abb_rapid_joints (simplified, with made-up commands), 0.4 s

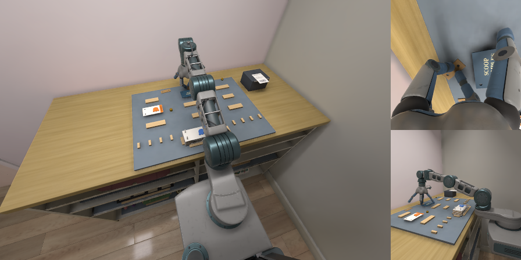R joints 7 -7 60 26 3 86 -125, 786 -30 987, 13 0 -99, -53 85 -7, 7, tips 0 -17 158, 112 0 148, 0 9 157, -111 0 148. Torso joints 580. Base. Head -17 53. Camera 11 142 1544, 58 -17 -80, -29 -96 0
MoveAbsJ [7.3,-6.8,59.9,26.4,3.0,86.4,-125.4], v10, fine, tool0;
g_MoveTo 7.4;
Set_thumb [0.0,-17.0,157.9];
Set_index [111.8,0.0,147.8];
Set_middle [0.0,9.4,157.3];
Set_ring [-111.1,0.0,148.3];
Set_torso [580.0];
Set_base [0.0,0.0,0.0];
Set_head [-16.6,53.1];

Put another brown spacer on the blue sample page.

MoveAbsJ [9.0,-8.5,61.4,23.6,0.9,88.5,-123.4], v30, fine, tool0;
g_MoveTo 0.0;
Set_thumb [0.0,-13.3,156.3];
Set_index [111.7,0.0,147.9];
Set_middle [0.0,5.4,155.3];
Set_ring [-111.0,0.0,148.4];
